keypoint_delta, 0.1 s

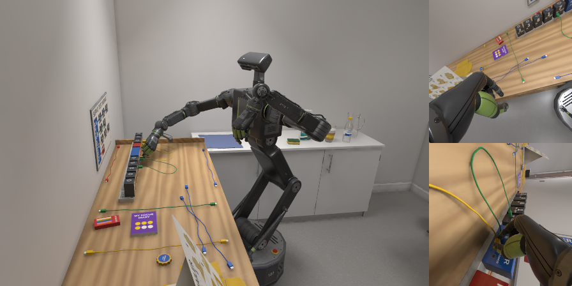R -408 728 1696, -68 71 -17, 28 3 -96, 0, tips 18 37 124, 16 59 126, 7 45 63, -10 43 56, -22 42 51. L 137 445 1240, 20 97 13, 88 -23 41, 7, tips 15 -31 125, 16 -62 126, 6 -44 74, -10 -40 65, -22 -39 59. Base. Camera 781, 1 35 94, 100 -3 0

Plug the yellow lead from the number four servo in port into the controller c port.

R502502500501499495498499504t501525489i505474488m500499501r500500500l501499501 L499500500495502498503500501t501501500i500500500m500500500r500500500l500500500 B500500500
